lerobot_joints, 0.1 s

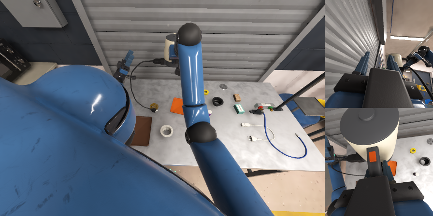R joints -54 65 72 -4 -96 6, 524 368 1270, 44 48 -76, 72 -69 -2, 24. L joints 64 38 49 141 -93 -83, 453 663 1214, 56 -28 78, -54 -83 9, 52. Torso joints 693. Base. Head 43 54. Camera 83 51 1609, 42 40 -81, 68 -73 0
{"right_j1.pos": -53.8, "right_j2.pos": 64.7, "right_j3.pos": 71.8, "right_j4.pos": -3.9, "right_j5.pos": -96.2, "right_j6.pos": 6.4, "right_grip.pos": 26, "left_j1.pos": 64.0, "left_j2.pos": 37.9, "left_j3.pos": 49.3, "left_j4.pos": 141.2, "left_j5.pos": -92.7, "left_j6.pos": -83.1, "left_grip.pos": 56, "t1.pos": 693.5, "forward.pos": 0.0, "left.pos": 0.0, "turn_left.pos": 0.0, "pan.pos": 43.2, "tilt.pos": 54.5}

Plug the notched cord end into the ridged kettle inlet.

{"right_j1.pos": -54.0, "right_j2.pos": 64.1, "right_j3.pos": 73.2, "right_j4.pos": -4.2, "right_j5.pos": -95.9, "right_j6.pos": 6.3, "right_grip.pos": 0, "left_j1.pos": 64.0, "left_j2.pos": 37.7, "left_j3.pos": 49.7, "left_j4.pos": 141.4, "left_j5.pos": -92.6, "left_j6.pos": -82.9, "left_grip.pos": 56, "t1.pos": 693.6, "forward.pos": 0.0, "left.pos": 0.1, "turn_left.pos": 0.0, "pan.pos": 43.0, "tilt.pos": 54.4}
